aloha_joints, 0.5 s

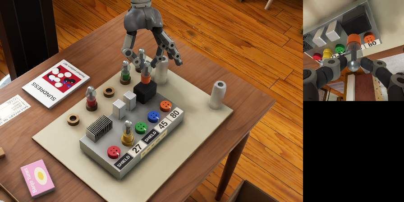R joints -34 35 -22 116 -9 13 -53, 632 91 227, 39 -12 -91, 30 95 0, 22, tips 0 -23 175, 30 95 176, 0 22 177, -30 95 177. Torso joints 865. Camera 1353 -516 1131, -49 44 -75, 60 79 7
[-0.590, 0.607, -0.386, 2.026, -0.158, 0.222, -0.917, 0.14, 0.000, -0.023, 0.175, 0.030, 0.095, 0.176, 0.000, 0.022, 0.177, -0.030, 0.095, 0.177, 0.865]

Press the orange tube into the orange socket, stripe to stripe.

[-0.789, 0.921, -0.616, 1.591, -0.078, 0.733, -0.503, 0.05, 0.000, 0.003, 0.163, 0.030, 0.095, 0.176, 0.000, -0.020, 0.155, -0.030, 0.095, 0.177, 0.865]
